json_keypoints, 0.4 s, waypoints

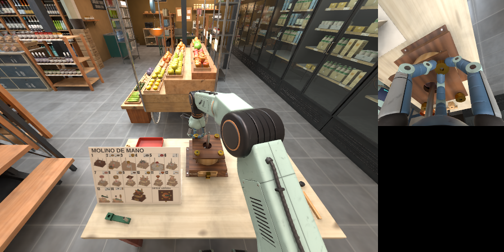R 587 165 173, 0 0 -100, 55 -84 0, 21, tips 0 -18 145, 20 5 145, -14 8 144. Base. Head 0 41. Camera 59 209 717, 75 0 -66, 0 -100 0
{"arm": {"points": [587.6, 165.4, 293.3, 576.1, 181.9, 173.2, 598.5, 147.6, 173.3], "thumb": [0.0, -18.1, 144.8], "index": [20.2, 5.5, 145.2], "middle": [-14.5, 8.0, 144.1]}, "base": [0.0, 0.0, 0.000], "head": [-0.001, 0.722]}

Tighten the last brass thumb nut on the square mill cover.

{"arm": {"points": [590.1, 166.5, 295.3, 583.5, 184.8, 175.3, 596.6, 149.0, 175.2], "thumb": [1.0, 10.2, 127.6], "index": [-19.6, -9.5, 115.3], "middle": [14.3, -12.9, 118.1]}, "base": [0.1, 0.0, 0.000]}
